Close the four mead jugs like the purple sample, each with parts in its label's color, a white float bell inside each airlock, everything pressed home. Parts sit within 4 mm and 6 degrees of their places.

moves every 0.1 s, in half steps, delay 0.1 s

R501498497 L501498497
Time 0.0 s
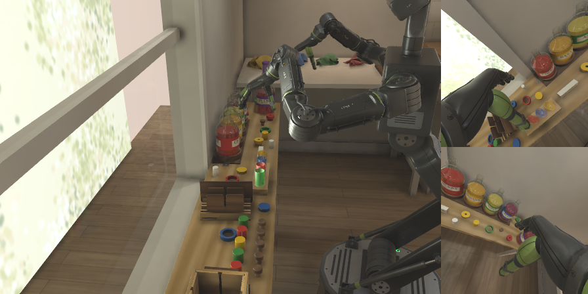C525 R584619713500600501406500535096t515488623i521606624m504606625r487607622l472604602e665611732 L527629611500600500594500466096t515512623i521394624m504394625r487393622l472396602e556615534

hold
Li501500500r500511501l500502501
Li502500500m501500500r500542494l502524507
Lm502500500r502563467l506554496
Lr503549448l507560467
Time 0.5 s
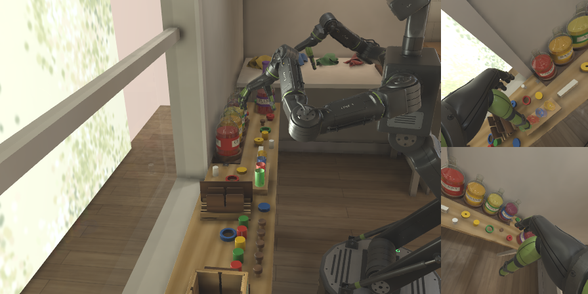C525 R584619713500600500406500535096t515488623i521606624m504606625r487607622l472604602e665611732 L527629611500600500594500466096t515512623i523395624m505394625r488440612l475426609e556615534

Li501500500l505536455
Ll501509467
Ll500499485
Lr500500498l500499496
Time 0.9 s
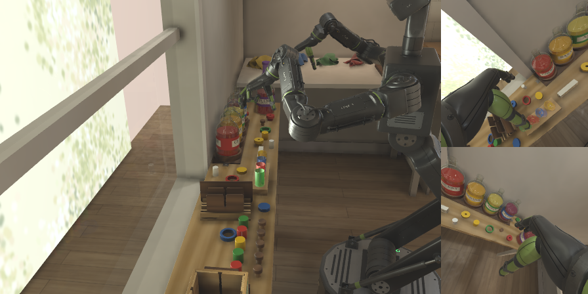C525 R584619713500600500406500535096t515488623i521606624m504606625r487607622l472604602e665611732 L527629611500600500594500466096t515512623i524395624m506394625r490461570l479462562e556615534

Lr500499496l500499497
Ri501500500r500489501l500498501
Ri502500500m501500500r500458494l502476507
Rm502500500r502437467l506446496
